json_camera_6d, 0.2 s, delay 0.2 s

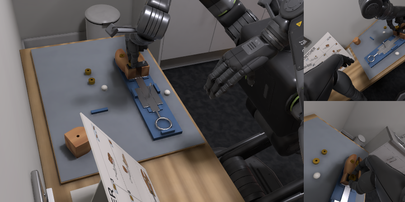R -62 -125 1016, -10 72 68, -29 -68 67, 6, tips 14 32 124, 15 62 125, 7 45 62, -10 43 56, -22 42 51. L 191 -41 795, -9 71 70, 95 -15 27, 96, tips 15 12 123, 21 -106 124, 4 -106 125, -13 -107 122, -28 -104 102. Camera 718, 9 -71 -70
{"right": {"position": [-0.062, -0.125, 1.016], "rotation": [-0.950, 0.130, -0.282, -0.293, -0.678, 0.675], "gripper": 0.006, "thumb": [0.014, 0.032, 0.124], "index": [0.015, 0.062, 0.125], "middle": [0.007, 0.045, 0.062], "ring": [-0.010, 0.043, 0.056], "little": [-0.022, 0.042, 0.051]}, "left": {"position": [0.191, -0.041, 0.795], "rotation": [-0.298, -0.689, 0.660, 0.950, -0.149, 0.273], "gripper": 0.096, "thumb": [0.015, 0.012, 0.123], "index": [0.021, -0.106, 0.124], "middle": [0.004, -0.106, 0.125], "ring": [-0.013, -0.107, 0.122], "little": [-0.028, -0.104, 0.102]}}

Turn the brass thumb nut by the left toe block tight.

{"right": {"position": [-0.062, -0.125, 1.014], "rotation": [-0.980, 0.042, -0.192, -0.167, -0.693, 0.701], "gripper": 0.000, "thumb": [0.018, 0.044, 0.121], "index": [0.016, 0.052, 0.122], "middle": [0.007, 0.045, 0.063], "ring": [-0.010, 0.043, 0.056], "little": [-0.021, 0.041, 0.052]}, "left": {"position": [0.191, -0.041, 0.796], "rotation": [-0.298, -0.689, 0.661, 0.950, -0.149, 0.273], "gripper": 0.096, "thumb": [0.015, 0.012, 0.123], "index": [0.021, -0.106, 0.124], "middle": [0.004, -0.106, 0.125], "ring": [-0.013, -0.107, 0.122], "little": [-0.028, -0.104, 0.102]}}
